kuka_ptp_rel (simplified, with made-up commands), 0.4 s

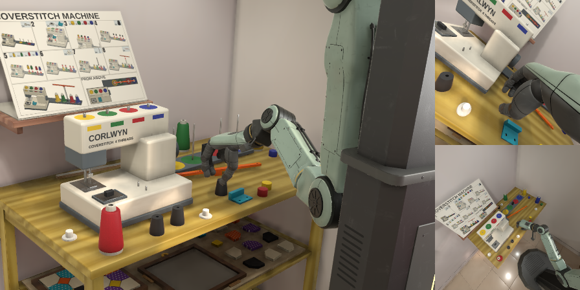R joints 13 -11 118 28 -64 -37, 528 7 95, 24 6 -97, 90 35 24, 29, tips 19 32 149, 31 80 150, 8 80 150, -13 48 80. Torso joints 675. Base. Camera -618 661 615, 83 -47 -31, -48 -88 6

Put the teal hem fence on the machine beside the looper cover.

PTP_REL {A1 10.60, A2 2.47, A3 -7.79, A4 9.20, A5 0.52, A6 -13.08}
GRIP(28.7)
